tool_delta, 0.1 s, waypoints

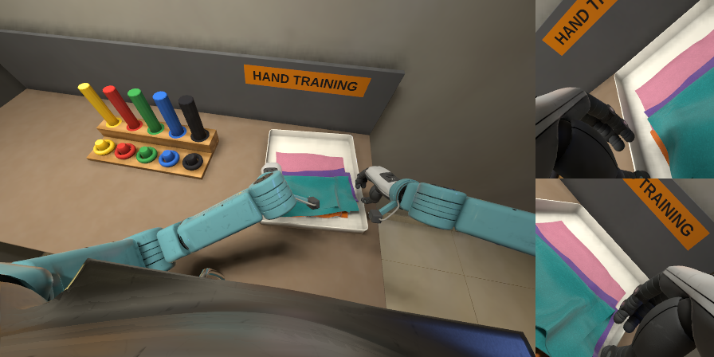R 270 511 282, -2 99 12, -7 -12 99, 27, tips 15 26 124, 21 68 126, 4 68 126. L 14 511 290, -1 100 6, 7 6 -100, 36, tips 15 -21 124, 21 -73 126, 4 -72 125. Base. Head 9 57. Camera 1413, 0 84 54, 100 0 0

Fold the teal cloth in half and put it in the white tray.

R517505518493502490499t500500500i500499500m500500500 L519510517502500496499t500500500i500500500m500500500 B500500500 E499500
